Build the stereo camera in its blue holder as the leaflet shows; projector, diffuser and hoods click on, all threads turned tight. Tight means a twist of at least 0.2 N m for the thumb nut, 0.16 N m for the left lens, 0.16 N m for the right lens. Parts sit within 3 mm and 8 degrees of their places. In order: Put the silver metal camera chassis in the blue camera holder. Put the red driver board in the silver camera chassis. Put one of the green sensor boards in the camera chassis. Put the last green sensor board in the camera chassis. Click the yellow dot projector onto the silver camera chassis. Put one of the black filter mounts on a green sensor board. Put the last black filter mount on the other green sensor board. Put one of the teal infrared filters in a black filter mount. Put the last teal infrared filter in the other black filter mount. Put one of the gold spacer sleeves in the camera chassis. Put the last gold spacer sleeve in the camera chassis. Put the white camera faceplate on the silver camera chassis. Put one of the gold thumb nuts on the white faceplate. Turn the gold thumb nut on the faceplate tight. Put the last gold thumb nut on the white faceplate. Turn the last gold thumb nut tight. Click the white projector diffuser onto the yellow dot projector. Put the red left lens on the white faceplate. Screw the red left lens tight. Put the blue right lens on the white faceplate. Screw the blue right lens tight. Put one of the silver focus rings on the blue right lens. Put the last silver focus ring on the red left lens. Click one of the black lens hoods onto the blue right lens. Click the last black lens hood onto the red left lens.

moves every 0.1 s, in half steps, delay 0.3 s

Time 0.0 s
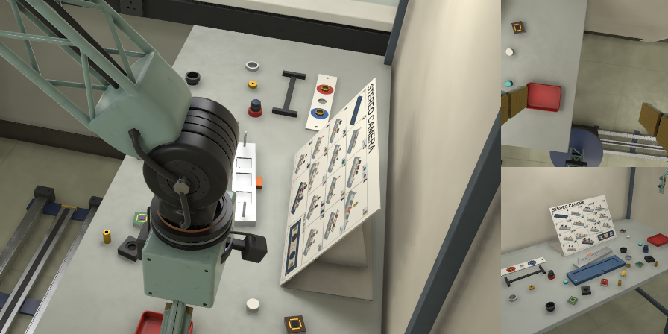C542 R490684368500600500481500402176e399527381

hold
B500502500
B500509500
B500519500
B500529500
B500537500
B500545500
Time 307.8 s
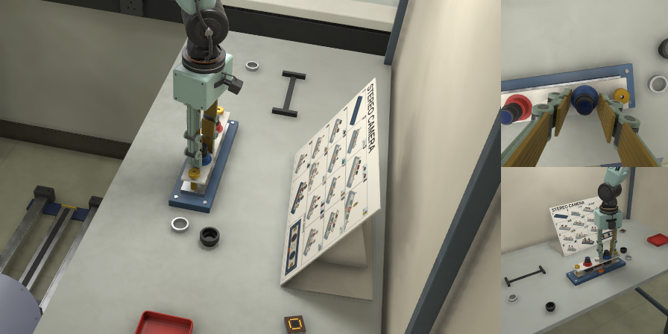C542 R487735526500600500462500408047e437544515

R500500500500416500500
R500500500500416500500
R500500500500416500500
R501500501500416500500
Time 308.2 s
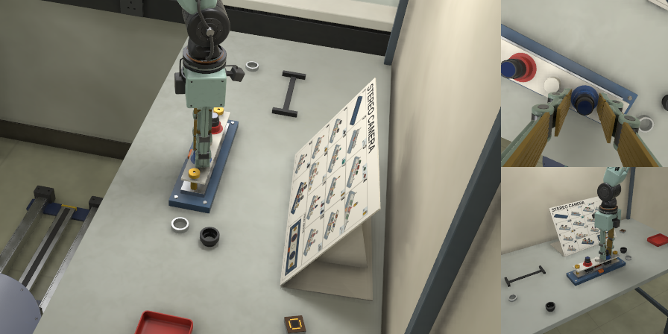C542 R487735526500600500515500401047e437544516

R500500500500416500500
R500500500500416500500
R500500500500416500500
R500500500500416500500
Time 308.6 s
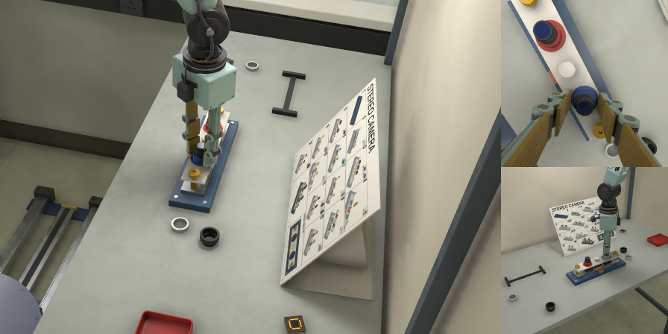C542 R487735526500600500574500433047e437544516

R500500500500416500500
R500500500500416500500
R500500500500418500500
R500500500500416500500
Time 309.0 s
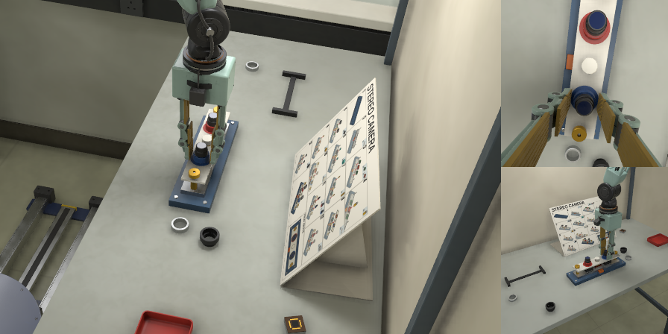C542 R487735526500600500598500481047e437544516

R500500500500416500500
R500500500500416500500
R500500500500418500500
R500500500500416500500
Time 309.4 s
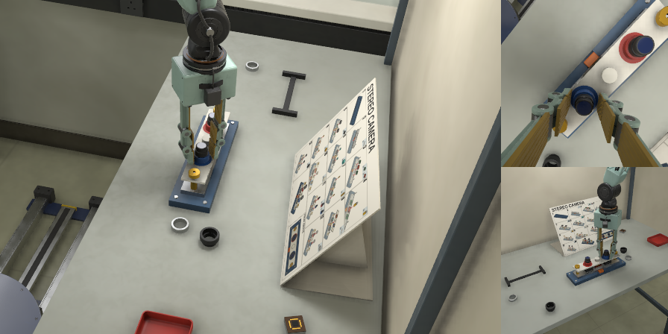C542 R487735526500600500588500548047e437544516

R500500500500416500500
R500500500500416500500
R500500500500426500460
R500500500500458500460
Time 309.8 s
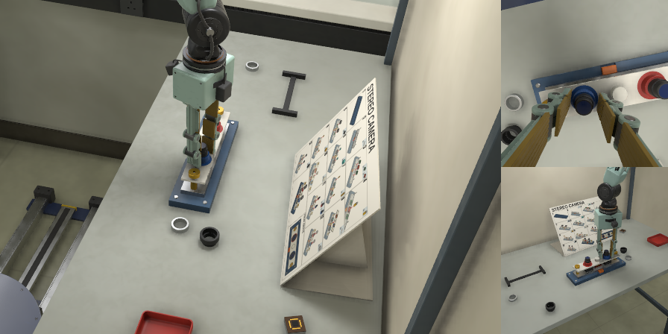C542 R487735526500600500551500586047e437544516

R500500500500486500460
R500500500500500500460
R500500500500502500490
R500500500500500500490
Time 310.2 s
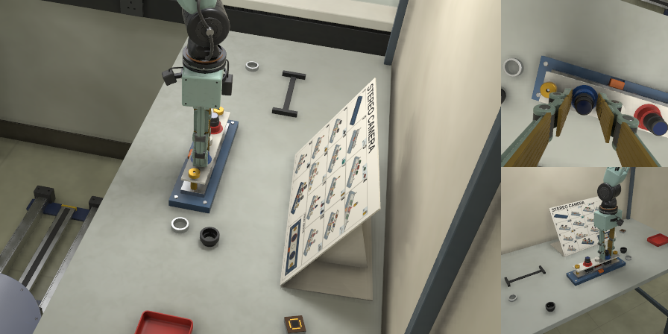C542 R487735526500600500504500600044e437544516

R500500500500500500490
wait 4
R500500500500534500500
R500500500500568500500
R500500500500584500500
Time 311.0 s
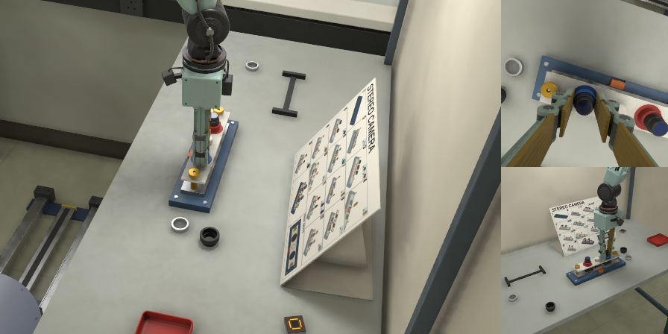C542 R487735526500600500503500600036e437544516

R500500500500584500500
R500500500500584500500
R500500500500584500500
R500500500500584500500
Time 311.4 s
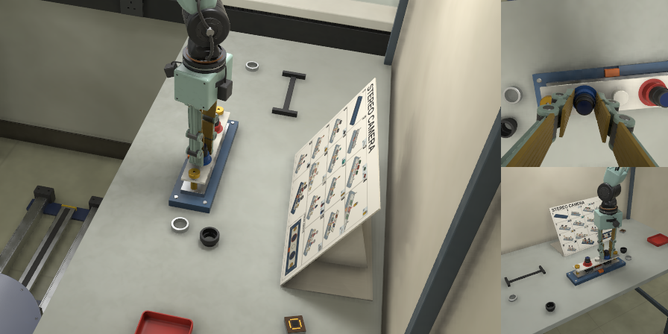C542 R487735526500600500548500588036e437544516

R500500500501584499500
R500500500501584499500
R500500500500584500500
R500500500500584500500
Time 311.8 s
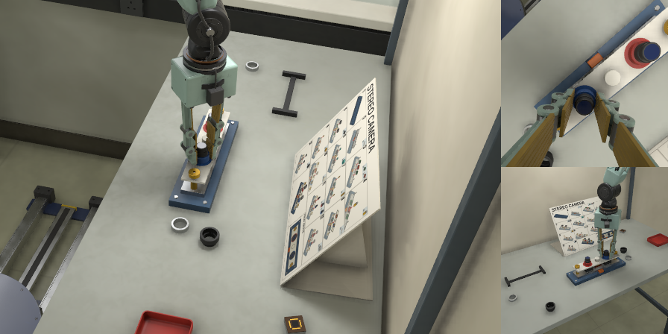C542 R487735526500600500590500544036e437544516

R499500501500584500500
R499500501500584500500
R499500501500584500500
R500500500500584500500
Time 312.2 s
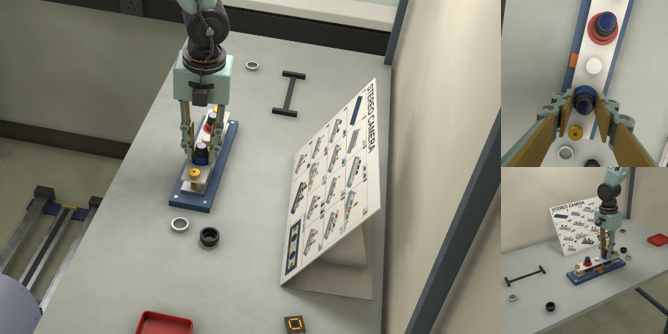C542 R487735526500600500600500492036e437544516

R501500501501584499500
R501500501500584500500
R501500501500584500500
R501500501500582500500
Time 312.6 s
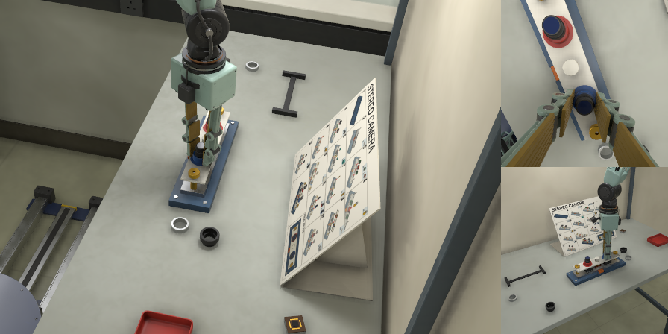C542 R487735526500600500571500430036e437544516

R501500501500582500500
R501500501500584500500
R501498501501584499500
R501498501500584500500
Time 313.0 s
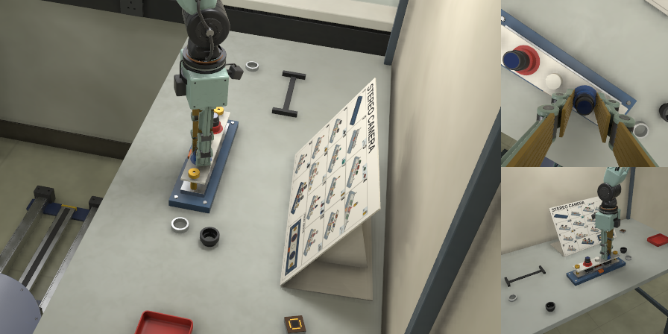C542 R487735526500600500519500402036e437544516

R501498501500584500500
R501498501500584500500
R501498501499584499500
R501498501500584500500
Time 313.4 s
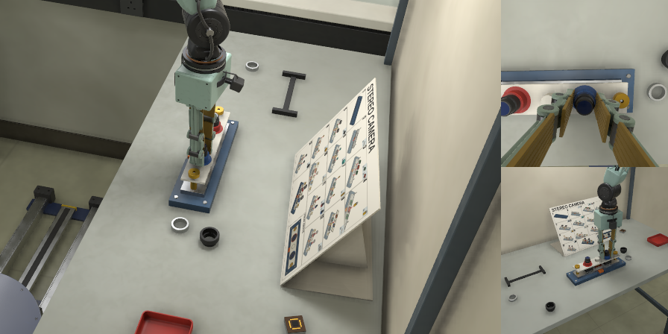C542 R487735526500600500466500406036e437544516

R501498501501584499500
R501498501501584499500
R501498501500584500500
R501498501500582500500
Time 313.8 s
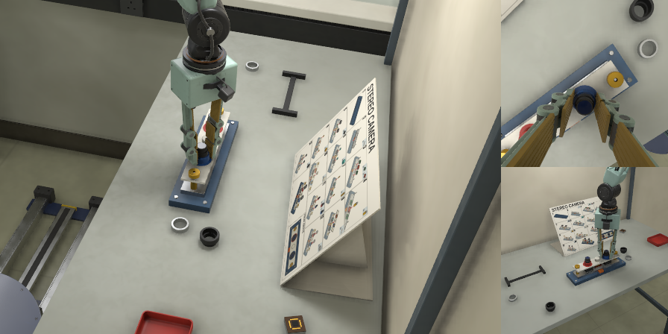C542 R487735526500600499418499443036e437544516

R501498501501584499500
R500498500501584499500
R500498500501584499500
R500498500500584500500
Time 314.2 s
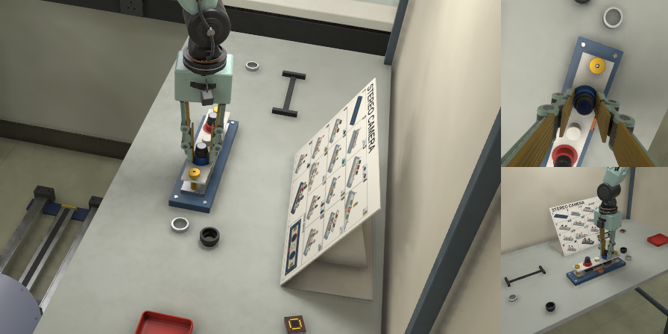C542 R487735526500600499400500508036e437544516

R500498500500584500500
R500498500500584500500
R500498500501572499510
R500498500500542500500
